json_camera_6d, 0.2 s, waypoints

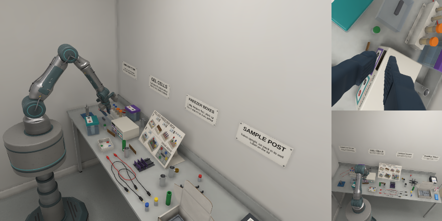R -496 19 1762, -7 60 79, 64 -58 50, 18. Base. Camera 1920, 8 -89 -45
{"arm": {"position": [-0.496, 0.019, 1.762], "rotation": [-0.764, -0.544, 0.347, 0.642, -0.583, 0.498], "gripper": 0.018}, "base": [0.000, 0.000, 0.000]}

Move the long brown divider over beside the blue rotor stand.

{"arm": {"position": [-0.480, 0.067, 1.777], "rotation": [-0.798, -0.513, 0.318, 0.600, -0.618, 0.509], "gripper": 0.018}, "base": [0.000, 0.001, 0.000]}
